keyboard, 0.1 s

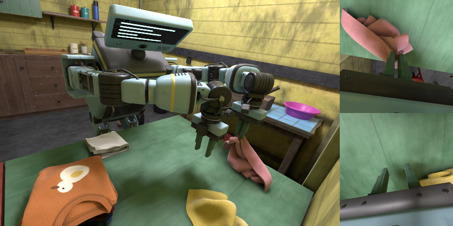R 159 342 479, 0 100 1, 65 1 -76, 37. L 313 308 554, -1 100 0, -64 -1 77, 8. Base. Camera 1203, 5 41 91, 99 -12 0

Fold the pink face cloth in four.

L> x4
